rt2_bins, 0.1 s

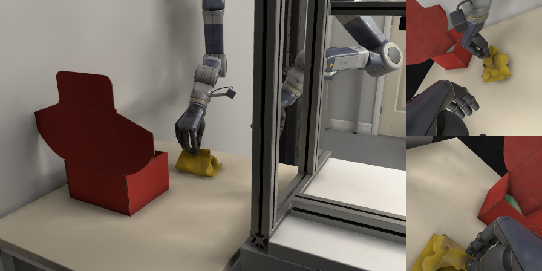R 446 -77 72, -5 0 -100, 100 1 -5, 0, tips 14 37 125, 22 52 126, 4 51 126, -12 47 122, -28 49 110. L 365 133 133, 0 0 -100, -67 74 0, 39, tips 15 -20 124, 21 -74 125, 4 -74 125, -13 -75 122, -28 -76 109. Base. Camera 1452 559 549, -81 -49 -34, -51 86 -3

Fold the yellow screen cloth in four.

0 125 128 125 128 129 128 255 128 128 128 128 128 128 128 128 128 128 128 128 128 128 128 128 128 128 128 128 128 151 128 128 128 128 128 128 128 128 128 128 128 128 128 128 128 128 128 128
